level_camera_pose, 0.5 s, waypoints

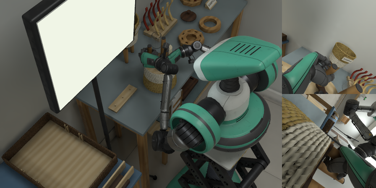R 14 1321 1265, -95 11 29, -28 9 -96, 0, tips 35 65 102, 20 40 68, 5 39 67, -10 36 61, -21 35 57. L -12 1260 1275, 6 42 91, 100 0 -6, 19, tips 15 -28 124, 21 -61 125, 4 -63 125, -12 -59 121, -28 -60 109. Base. Camera 1506, -3 78 62, 100 4 0
R504830566405511529472509404000t500500500i500500500m500500500r500500500l500500500 L497815569506542591600500494019t500500500i500500500m500500500r500500500l500500500 B500500500

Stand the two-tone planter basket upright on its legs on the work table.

R504831567405509530470506405000i501507489m500507491r500507493l500505490 L496815568505542591600500494030t500507499i500492500m500492500r500490500l500490500
